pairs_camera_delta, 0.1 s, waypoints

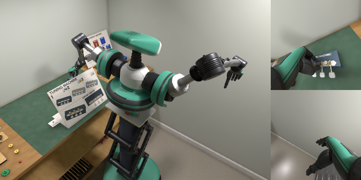R 588 -49 1185, -5 78 62, 60 -48 64, 96, tips 15 -12 123, 21 106 124, 4 106 125, -13 107 122, -28 104 102. L -574 -129 1777, -6 79 61, 96 21 -17, 0, tips 15 -36 124, 16 -58 126, 7 -43 68, -9 -40 60, -21 -40 54. Base. Camera 1092, 5 -78 -62

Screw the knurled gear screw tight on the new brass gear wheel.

R: position x=+0 y=+1 z=+0 rotation rx=+0.1 ry=+0.1 rz=+0.0 | L: position x=+1 y=-1 z=+0 rotation rx=-0.9 ry=+17.6 rz=+13.2 thumb thumb_x=+2 thumb_y=-16 thumb_z=-6 index index_x=+3 index_y=+17 index_z=-7 middle middle_x=+0 middle_y=+0 middle_z=-2 ring ring_x=+0 ring_y=+0 ring_z=-2 little little_x=+0 little_y=+0 little_z=-2 | base forward=+0 left=+0 turn_left=+0.0
